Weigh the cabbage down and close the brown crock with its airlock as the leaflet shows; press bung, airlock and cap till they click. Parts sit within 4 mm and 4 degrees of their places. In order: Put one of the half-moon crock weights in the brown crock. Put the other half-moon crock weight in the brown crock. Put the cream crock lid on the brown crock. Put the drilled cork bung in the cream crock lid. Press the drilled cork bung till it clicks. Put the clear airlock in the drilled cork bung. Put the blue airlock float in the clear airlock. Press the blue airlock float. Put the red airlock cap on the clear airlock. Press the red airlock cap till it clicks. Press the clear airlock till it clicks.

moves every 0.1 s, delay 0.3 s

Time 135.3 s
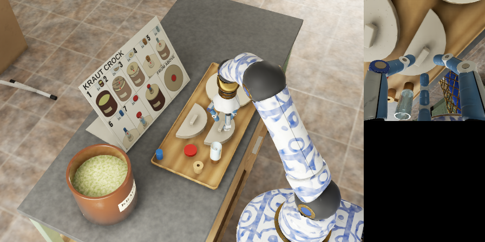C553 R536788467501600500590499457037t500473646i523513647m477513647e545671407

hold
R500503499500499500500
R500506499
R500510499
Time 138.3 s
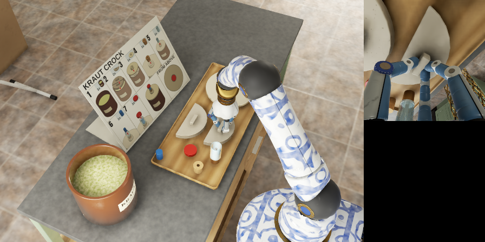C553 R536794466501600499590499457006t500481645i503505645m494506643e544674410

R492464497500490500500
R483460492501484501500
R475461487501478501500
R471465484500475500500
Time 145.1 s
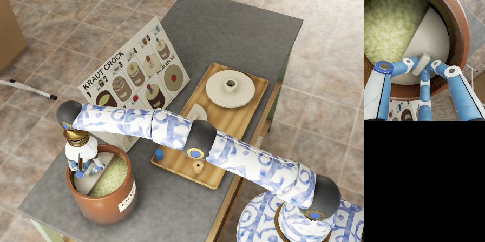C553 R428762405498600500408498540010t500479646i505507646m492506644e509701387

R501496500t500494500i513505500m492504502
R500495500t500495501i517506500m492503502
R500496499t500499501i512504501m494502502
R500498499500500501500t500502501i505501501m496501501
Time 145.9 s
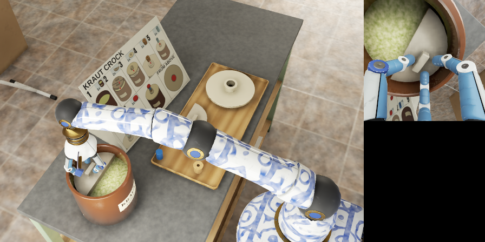C553 R428759405497600500408497539032t500474646i521512646m482511646e509700387

R501492500
R501485501500500501500
R504475503501500502500
R508468506501500503500
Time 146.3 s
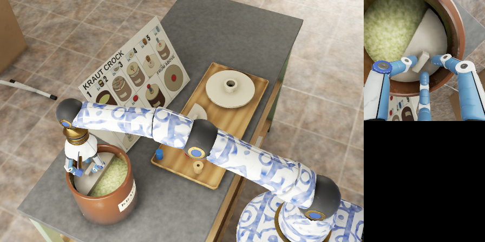C553 R428759405497600500408497540030t500477646i520512646m480511646e509700387

R515470512501500503500
R523478520501501504500t500499500m499501500
R534488530502501506500
R544496537504501508500t500498500i501501500m499501500e553449511
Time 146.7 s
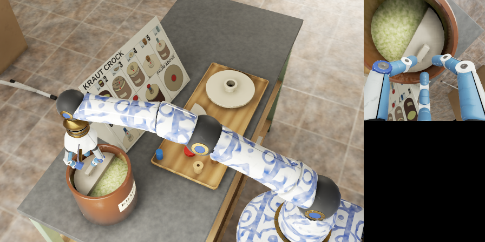C553 R430748407493600501408493539030t500477646i520512646m480511646e515690388

R549504541506501510500
R549511541507501510500m499500500
R547516540507502508500t500499500i501500500
R546520540507502505500t500499500i501500500m498501500
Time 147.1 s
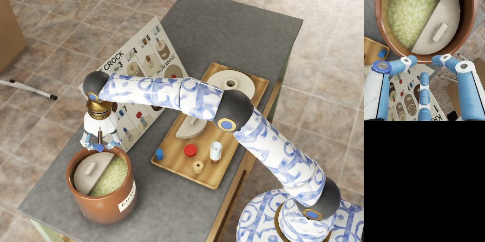C553 R445744420483598506410482540032t500476646i521512646m480512646e536670391

R545523540506502502500
R545525541504502498500t500499500i501501500
R544526541500502494500i501501500
R542528540497501491500
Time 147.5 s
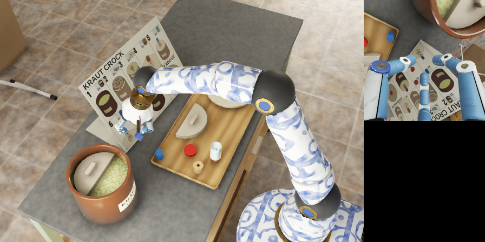C553 R465751437472595516414468539034t500475646i522512646m478513646e550661392

R541530540495501489500
R540532539493501488500
R539534538491501488500
R537536536491501490500
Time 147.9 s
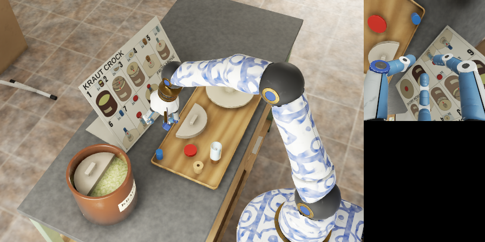C553 R484763454481597516412476541036t500474646i523513646m477513646e552665401

R532536531493501493500
R526533525496501495500
R518525516
R510516508500500499500
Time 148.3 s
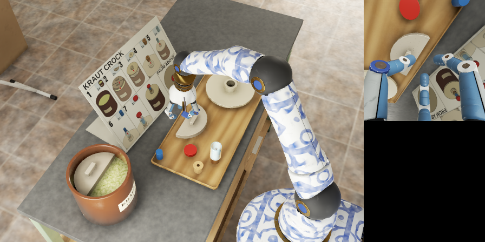C553 R501778469496600503410495544036t500474646i523513646m477513646e550675416

R504507503
hold
R500500500
R500500500
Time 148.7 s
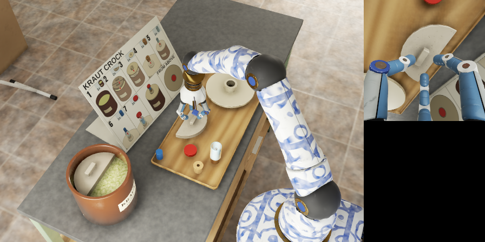C553 R508787475500600500410500545036t500474646i523513646m477513646e550680421

hold
hold
hold
R499500500
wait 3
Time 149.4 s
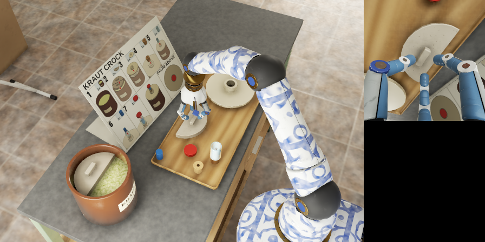C553 R508788475500600500411500545036t500474646i523513646m477513646e550680421

R500503500
R500507500
R500511500
R500513500t500502500i498499500m502499500
R500512501t500505500i496498500m504498500
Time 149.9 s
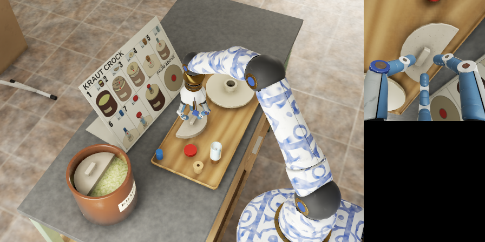C553 R508789476500600500411500545036t500474646i523513646m477513646e549681422

R500509501
R500504500t500505500i496498500m504498500
Rt500505500i496497500m504498500
Rt500505500i496497500m504498500
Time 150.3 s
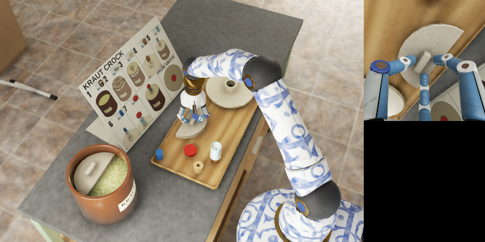C553 R508794476500600500410500545031t500477646i521512646m479512646e548684423

Rt500500501i496497500m504497500
R500500500t500499500i496497500m504497500
Ri495497500m500499500
Ri495497500
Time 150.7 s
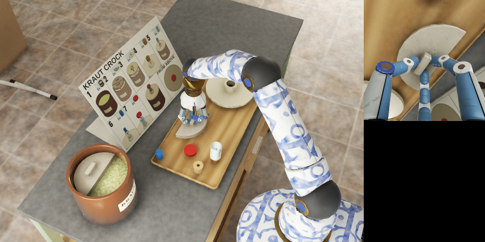C553 R508794476500600500410500545022t500481647i517510647m484510647e548684423

Ri495496499
Ri494496499
Ri494495499
Ri494495499
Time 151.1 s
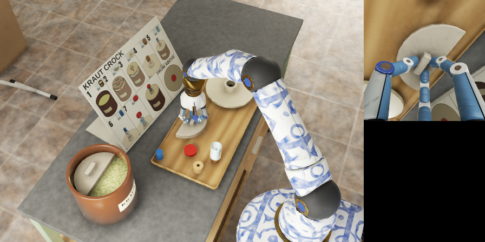C553 R508794476500600500410500545020t500479647i513508648m484509647e548684423

Ri494494499
Rt500507497i490492494m508495496
Rt500522489i474483479m525486484
R501499501t500533479i463476460m536479468
R501493500t500536475i465475458m533479467
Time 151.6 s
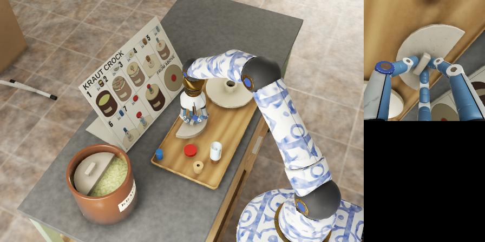C553 R508794475500600500410500545018t500479647i509507649m484509647e548684423

R499485499t500536475i467475461m532479467
R497472496i466476459
R493459492t500535476
R487452485
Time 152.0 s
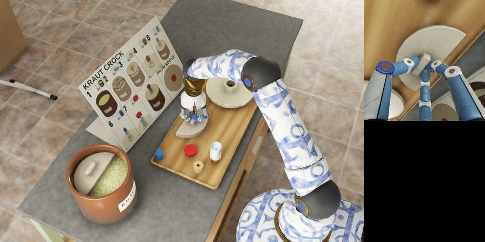C553 R508793476500600500411500545007t500482646i502506645m493506643e549682422

R481452477
R477455470499499500500
R474457466i466475459
R473461463
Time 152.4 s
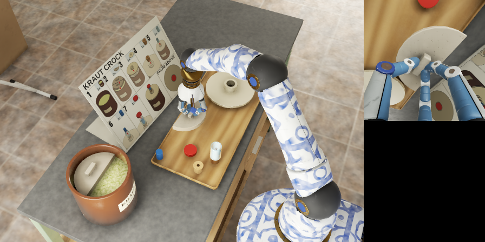C553 R505779472500600500411499545007t500482646i502506645m493506643e550676417

R471464461
R470468460
R469471459
R468473457
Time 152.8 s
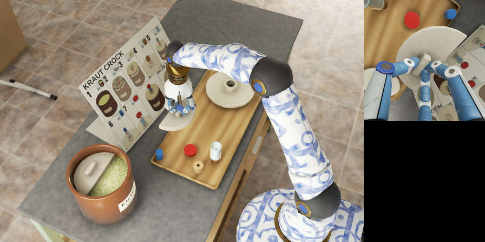C553 R494761459499600500410499544007t500482646i502506645m493506643e549669406

R467476456
R466479456
R466482455499499500500
R466486454
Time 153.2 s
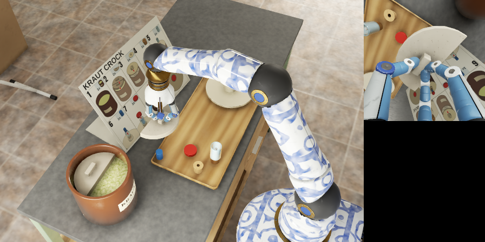C553 R481749442500600500410499544007t500482646i502506645m493506643e546666398

R465490454
R464495455
R464500456
R467505460
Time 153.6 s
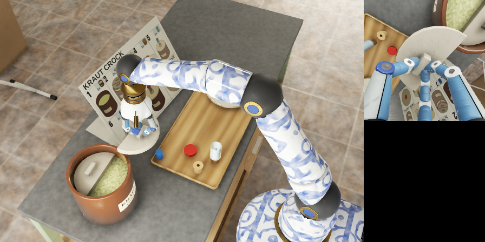C553 R464741420500600500410500544007t500482646i502506645m493506643e538668390

R472508466
R480508476
R488506486
R495502494500500500500
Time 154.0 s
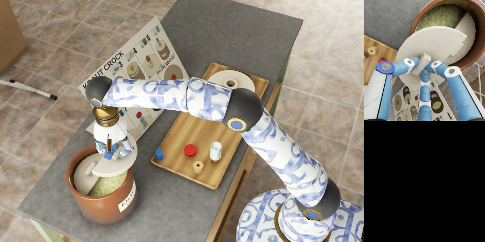C553 R448742403500600500410500544007t500482646i502506645m493506643e527675385

hold
hold
hold
hold
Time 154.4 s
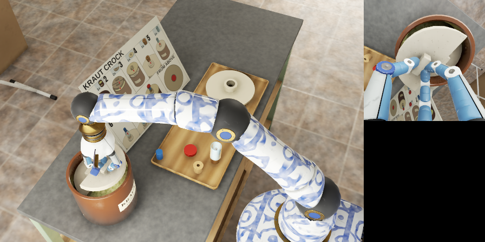C553 R444745397500600500410500544007t500482646i502506645m493506643e524677383

hold
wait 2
R502500500500497500500
R502502500500494499500e500501506
R502507500499494499500
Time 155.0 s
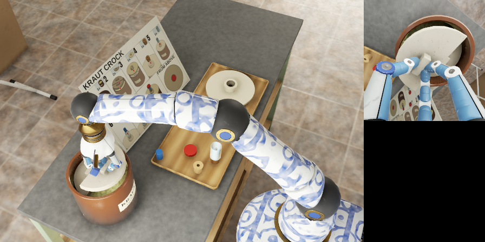C553 R444745397500600500410500544007t500482646i502506645m493506643e524677383

R501511501499496499500
R501514500
R501516500
R501517500
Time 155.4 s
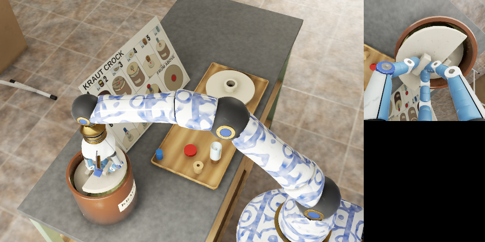C553 R444749397501600499407501537007t500482646i502506645m493506643e524678386

R500516500
R500514500
R500512500
R501509500
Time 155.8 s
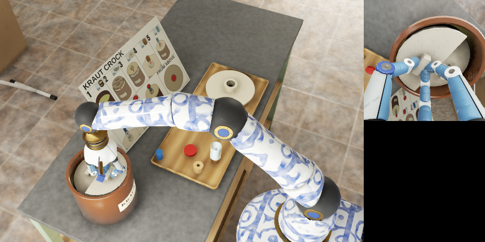C553 R444755397501600499407502536007t500482646i502506645m493506643e523679386

R501506500
R501503500
hold
hold
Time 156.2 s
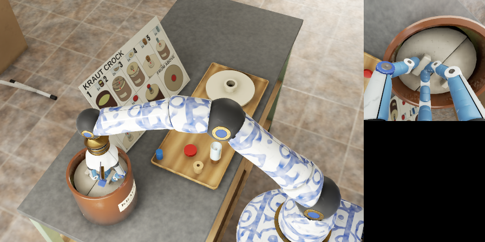C553 R444761397501600499407501536007t500482646i502506645m493506643e522680386

R500499500t500527483i472480471m526483477
Rt500510496i489492493m510494494
Rt500499500i501500500m500500501
Rt500499500i501500500m499501500
Rt500499499i501500499m499501499
Rt500499499i501500499m498501499
Rt500495499i506502499m495502500
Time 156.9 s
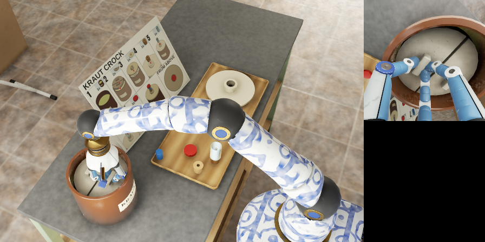C553 R444762397501600499407501536010t500480647i504508646m492507644e522680386

Rt500494500i515505500m493502502
Rt500496501i518505501m493503503
Rt500500501i513503502m494502503
Rt500503501i505500501
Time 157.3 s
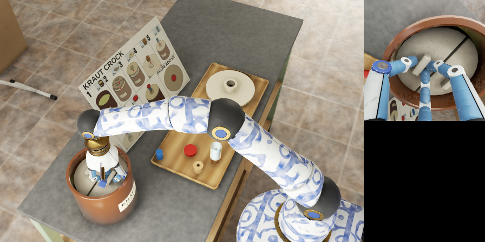C553 R444762397501600499407501536017t500476646i507509645m488509643e522680387

R500499500t500503500i500499501m497501501
hold
R500498500
R500497500
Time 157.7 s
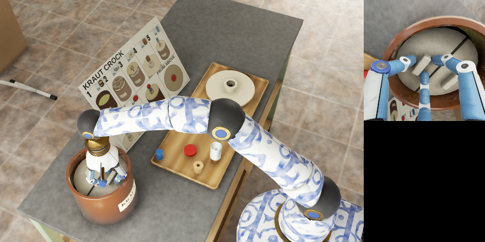C553 R444762397501600499407501536030t500476647i521512646m481511646e522680386

R500497500
R501496500
R501496500
R500496500
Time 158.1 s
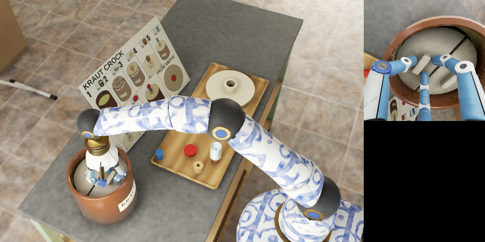C553 R444761397501600499407501536030t500477647i520512647m480512646e522680386

R500497500
hold
hold
hold
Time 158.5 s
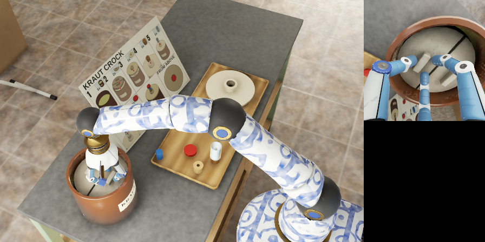C553 R444759397501600499407501536030t500477647i520512647m480512647e522680386

R500493500
R500486500
R502476502
R504469505501501501500
R510469511501502501500
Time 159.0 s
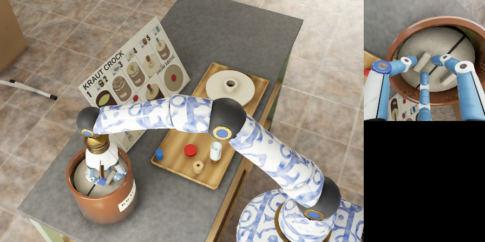C553 R444757397501600499407501536030t500477647i520512647m480512647e523679386

R516474518501504502500t500499500i501500500m499501500
R525482530502505503500
R534487540503507505500t500497500i502501500m497501500
R539493545504508507500i502502500m497501500
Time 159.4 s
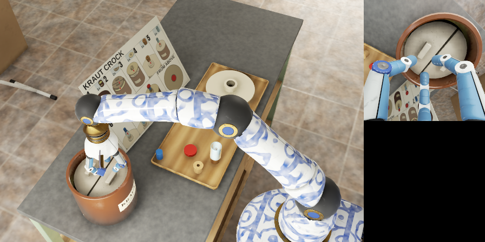C553 R447745400500600500408500538030t500477647i520512647m480512647e528673386

R540498547505509509500
R540503548505510509500t500497500i504502500m497502500
R541506547505511509500i503501500
R540508547505511508500t500495500i505502500m496503500
